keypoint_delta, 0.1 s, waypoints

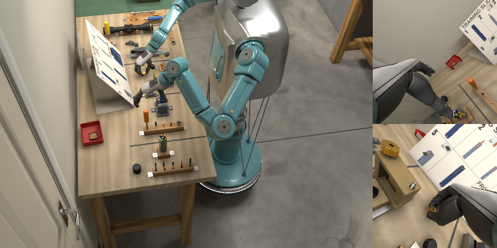R -195 1539 1567, 0 100 0, -89 0 -46, 10, tips 16 35 123, 24 60 125, 5 60 124. L -117 1242 1098, 0 100 0, 99 0 16, 96, tips 15 12 123, 21 -106 124, 4 -106 125. Base. Camera 2375, 2 78 62, 100 -2 0

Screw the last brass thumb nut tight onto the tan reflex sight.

R501472499491499495508499504t500516495i498491497m501491497 L500500500 B500500500
